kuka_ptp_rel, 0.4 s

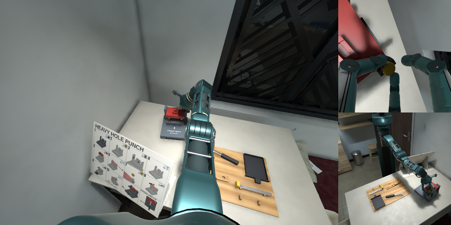R joints -21 64 35 35 -93 46, 686 309 155, 49 27 -83, 78 -56 28, 31, tips 0 -24 152, 19 11 152, -21 12 152. Torso joints 645. Base. Head 34 46. Camera 97 45 742, 58 39 -71, 56 -83 0

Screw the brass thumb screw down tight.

PTP_REL {A1 0.24, A2 0.06, A3 -0.18, A4 0.28, A5 -0.39, A6 -1.15}
GRIP(32.0)
SET_thumb({thumb_x 0.0, thumb_y 0.1, thumb_z 1.0})
